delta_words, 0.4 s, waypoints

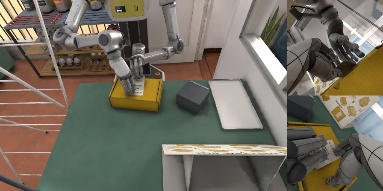R -124 596 606, -2 100 3, 48 3 -88, 73, tips 11 6 133, 25 96 135, 7 94 135, -12 97 131. L -76 582 647, 12 45 -88, 11 88 46, 9, tips 16 -37 134, 25 -62 135, 7 -62 135, -11 -57 130. Base. Camera 690, -5 75 66, 100 7 0

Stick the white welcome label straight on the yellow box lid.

R left 1 down 3 tipaway 1 open 2t500501500i500501500m500504501r500500500 L right 12 up 3 away 41 tipaway 0 open 9t499506499i500497500m500497500r500491501 B500500500
